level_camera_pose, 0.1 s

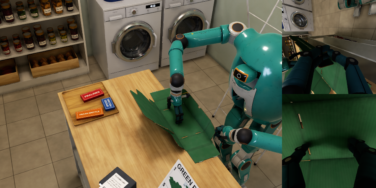R 187 1176 1197, 0 100 -1, 36 -1 -93, 108, tips 0 -64 145, 12 61 146, -12 61 146. L 399 1163 1032, -25 70 66, 27 71 -65, 0, tips 0 4 143, 12 -6 146, -12 -4 146. Base. Camera 2044, 0 65 76, 100 0 0
R547794549500600499536499407108t500500500i500500500m500500500 L600791508475570566527571435000t500500500i500500500m500500500 B500500500

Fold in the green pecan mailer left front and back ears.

R547796549500600500536500407108t500501500i500501500m500501500 L592790507474570566527571435000m500501500
